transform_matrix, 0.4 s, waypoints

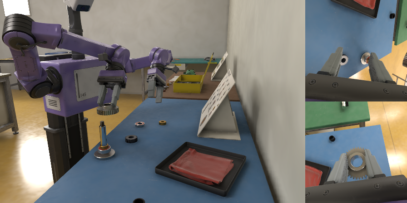R 440 -212 244, 28 -65 -71, -92 -40 0, 38. L 455 65 200, 23 -54 -81, -1 -83 55, 58. Base. Camera 1025 -782 466, -55 79 -27, 83 56 -2
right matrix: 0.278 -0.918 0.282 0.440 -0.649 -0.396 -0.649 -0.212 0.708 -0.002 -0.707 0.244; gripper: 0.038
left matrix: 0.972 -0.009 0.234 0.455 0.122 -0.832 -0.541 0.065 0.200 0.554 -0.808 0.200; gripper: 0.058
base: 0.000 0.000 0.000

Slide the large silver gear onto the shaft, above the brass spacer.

right matrix: 0.277 -0.919 0.280 0.339 -0.649 -0.394 -0.651 -0.115 0.709 -0.001 -0.706 0.195; gripper: 0.028
left matrix: 0.972 -0.010 0.235 0.454 0.123 -0.832 -0.541 0.065 0.201 0.555 -0.807 0.200
